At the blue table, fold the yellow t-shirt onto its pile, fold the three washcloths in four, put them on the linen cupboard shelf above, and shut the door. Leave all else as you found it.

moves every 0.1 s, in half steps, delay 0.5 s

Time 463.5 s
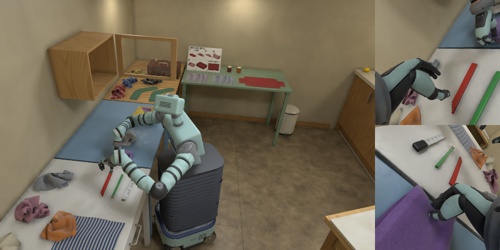C532 R397801605505597523480524405006t511524605i518542605m503542605e405773687 L394770547488599507589514456042t513488605i518433605m504433605e476746488

R502490502
R501480504498498500500
R503470508
R502458512498500500500
R502448516496500501500
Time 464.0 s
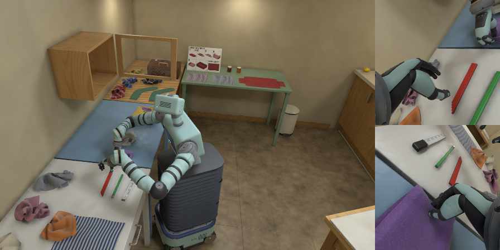C532 R397801605505597523480524405005t512525605i519541605m505542606e405773687 L394770547488599507589514456042t513488605i518433605m504433605e476747488

R502444518496500501500
R501444522496502501500e498472518
R501444526494506501500
R500444530492508501500
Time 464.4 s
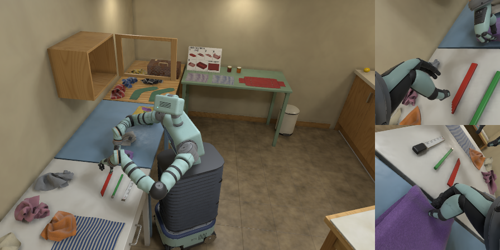C532 R397798606505597523481523405004t512525605i519541605m505543606e404770688 L394771546488599507589514456042t513488605i518433605m504433605e476746488

R496444534492508501500
R493446537492508503500
R493450537490508503500
R493452537490510503500e521482537
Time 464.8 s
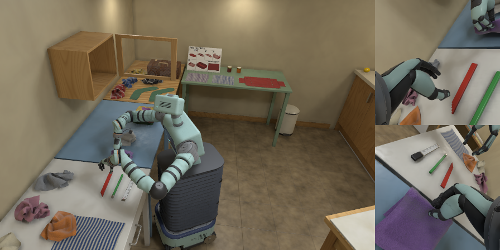C532 R397786610504598520480520404004t512525605i519541605m505543606e403763693 L394770547488599507589514456042t513488605i518433605m504433605e476746488

R491458537492512503500e522486535
R491464537492514503500
R489466535491516505500
R487468535491518505500
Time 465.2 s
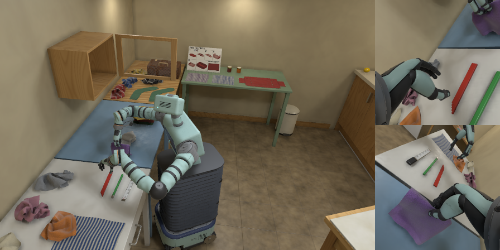C532 R396775617503599513474513404004t512526605i519541605m505543606e405755701 L394770547488599507589514456042t513488605i518433605m504433605e476746488

R487470537491518505500
R485472536491518505500
R483474534491520505500e527498526
R483476534493520505500e523500521
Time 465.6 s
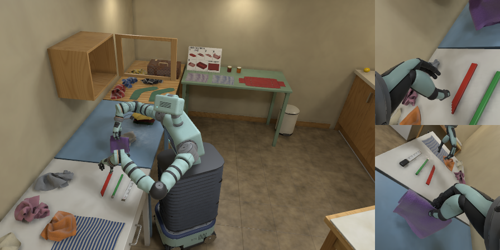C532 R394766625502600505465505406004t511526605i519541605m505543606e411751711 L394770547488599507589514456042t513488605i518433605m504433605e476747488

R483480534493518505500m499491495
R482484532491518505500
R484488526493516505500
R489492521496512503500t505523492
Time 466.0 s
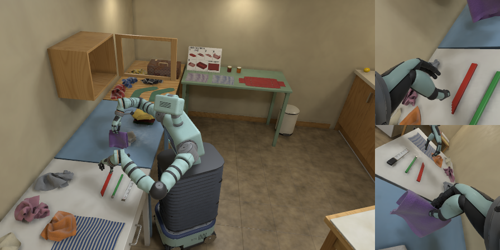C532 R390760632498600498453497412004t511526605i519541605m505544607e418747719 L394770547488599507589514456042t513488605i518433605m504433605e476747488

R494494513497508504500
R497494508
hold
Ri497487494
